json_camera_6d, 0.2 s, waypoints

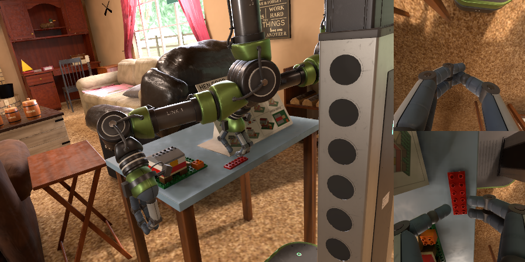R 134 79 1006, 13 93 33, 67 17 -73, 25, tips 0 -21 130, 12 20 130, -12 20 131. L -106 221 665, 13 93 33, 64 18 -75, 0, tips 0 -4 140, 12 1 142, -12 0 143. Base. Camera 462, -13 -94 -33
{"right": {"position": [0.134, 0.079, 1.006], "rotation": [0.735, -0.314, 0.602, 0.666, 0.168, -0.726], "gripper": 0.025, "thumb": [0.000, -0.021, 0.130], "index": [0.012, 0.020, 0.130], "middle": [-0.012, 0.020, 0.131]}, "left": {"position": [-0.106, 0.221, 0.665], "rotation": [0.757, -0.309, 0.576, 0.641, 0.179, -0.746], "gripper": 0.000, "thumb": [0.000, -0.004, 0.140], "index": [0.012, 0.001, 0.142], "middle": [-0.012, 0.000, 0.143]}, "base": [0.000, 0.000, 0.000]}

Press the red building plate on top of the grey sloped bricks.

{"right": {"position": [0.136, 0.094, 1.011], "rotation": [0.729, -0.312, 0.610, 0.673, 0.161, -0.722], "gripper": 0.025, "thumb": [0.000, -0.021, 0.129], "index": [0.012, 0.021, 0.131], "middle": [-0.012, 0.020, 0.131]}, "left": {"position": [-0.106, 0.222, 0.665], "rotation": [0.757, -0.308, 0.576, 0.641, 0.180, -0.746], "gripper": 0.000, "thumb": [0.000, -0.024, 0.126], "index": [0.012, 0.017, 0.133], "middle": [-0.012, 0.017, 0.133]}, "base": [0.000, 0.000, 0.000]}
